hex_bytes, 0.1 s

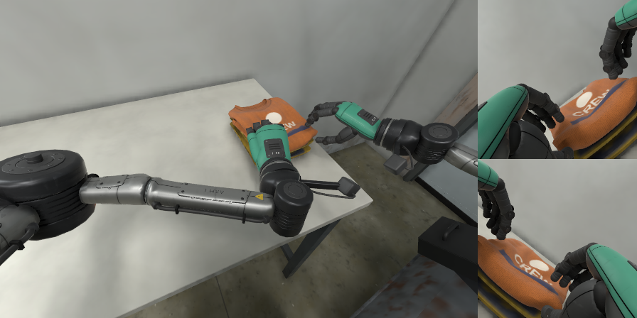R 201 335 401, -49 76 42, -52 -64 57, 34, tips 15 23 124, 21 71 125, 4 71 126, -13 71 122, -28 73 109. L 77 336 345, -2 76 65, 9 65 -76, 34, tips 15 -22 124, 21 -71 125, 4 -71 125, -13 -71 122, -27 -74 109. Base. Head -4 36. Camera 421, 1 74 67, 100 -1 0

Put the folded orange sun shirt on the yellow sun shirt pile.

8017FE7D2800800800A738008008008008008008008008008008008008008008007FE8037D4800800800A59800800800800800800800800800800800800800800800800800800800800
